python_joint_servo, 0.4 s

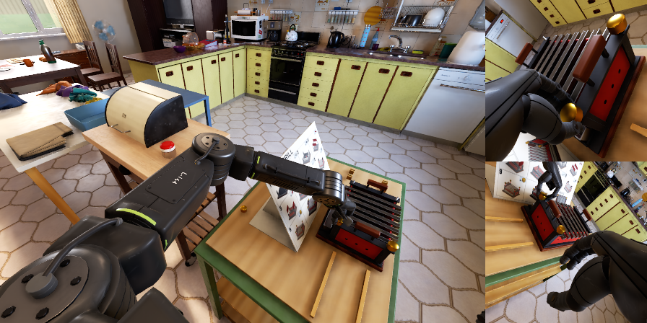R joints 114 86 -126 131 73 -37 15, 432 -258 214, 9 6 -99, 81 57 11, 40, tips 12 13 104, 20 66 105, 6 66 105, -9 34 55, -18 32 50. L joints 83 24 -103 84 58 -44 46, 601 26 127, 0 1 -100, -87 48 1, 15, tips 14 -23 104, 19 -54 106, 5 -49 104, -9 -35 47, -18 -35 43. Torso joints 733. Base. Head 36 38. Camera 124 51 655, 63 46 -62, 59 -81 0
right.servo_j([1.981, 1.504, -2.193, 2.278, 1.266, -0.651, 0.270])
right.gripper.move(0.040)
right.move_thumb(0.012, 0.013, 0.104)
right.move_index(0.020, 0.066, 0.105)
right.move_middle(0.006, 0.066, 0.105)
right.move_ring(-0.009, 0.034, 0.055)
right.move_little(-0.018, 0.032, 0.050)
left.servo_j([1.448, 0.427, -1.799, 1.463, 1.011, -0.775, 0.810])
left.gripper.move(0.015)
left.move_thumb(0.014, -0.023, 0.104)
left.move_index(0.019, -0.054, 0.106)
left.move_middle(0.005, -0.049, 0.104)
left.move_ring(-0.009, -0.035, 0.047)
left.move_little(-0.018, -0.035, 0.043)
torso.move(0.733)
base.move(0.000, 0.000, 0.000)
head.move(0.630, 0.667)

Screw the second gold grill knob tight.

right.servo_j([1.982, 1.507, -2.192, 2.279, 1.267, -0.652, 0.268])
right.gripper.move(0.041)
right.move_middle(0.006, 0.067, 0.105)
left.servo_j([1.452, 0.441, -1.804, 1.428, 1.185, -0.676, 0.513])
left.gripper.move(0.000)
left.move_thumb(0.012, -0.054, 0.090)
left.move_index(0.017, -0.034, 0.098)
left.move_middle(0.004, -0.039, 0.099)
left.move_ring(-0.009, -0.036, 0.047)
head.move(0.627, 0.668)
